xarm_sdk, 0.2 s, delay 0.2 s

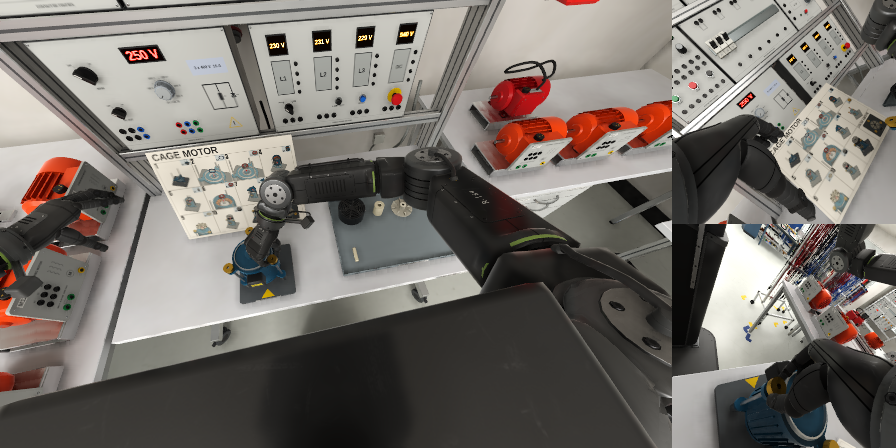R 359 107 181, 0 0 -100, -65 76 0, 11, tips 14 22 105, 13 53 106, 6 38 59, -8 35 52, -18 34 47. L 430 382 337, 38 -18 -91, -82 38 -42, 81, tips 13 10 103, 18 -89 104, 3 -90 105, -11 -90 102, -24 -88 86. Base. Camera 119 -11 721, 49 -10 -87, -20 -98 0
right.set_servo_cartesian([358.8, 107.2, 180.6, 179.9, 0.0, -139.8])
right.set_gripper_position(117)
right.move_thumb(13.7, 21.8, 104.6)
right.move_index(13.1, 53.4, 106.0)
right.move_middle(5.6, 37.5, 58.9)
right.move_ring(-8.4, 34.5, 51.6)
right.move_little(-17.6, 33.6, 47.3)
left.set_servo_cartesian([429.7, 382.0, 337.0, -155.2, -0.1, -114.8])
left.set_gripper_position(850)
left.move_thumb(12.7, 10.3, 103.3)
left.move_index(17.7, -89.0, 104.3)
left.move_middle(3.3, -89.5, 105.3)
left.move_ring(-10.6, -90.1, 102.1)
left.move_little(-23.6, -87.9, 85.7)
base.move(0.0, 0.0, 0.0)

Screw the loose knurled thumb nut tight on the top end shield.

right.set_servo_cartesian([358.5, 107.0, 181.0, 179.9, 0.0, -139.8])
right.set_gripper_position(185)
right.move_thumb(7.3, 18.1, 104.6)
right.move_index(19.5, 57.1, 105.9)
right.move_middle(5.6, 37.5, 58.1)
right.move_ring(-8.4, 34.5, 51.5)
right.move_little(-17.3, 33.7, 47.5)
left.set_servo_cartesian([429.5, 382.0, 337.0, -155.2, -0.1, -114.8])
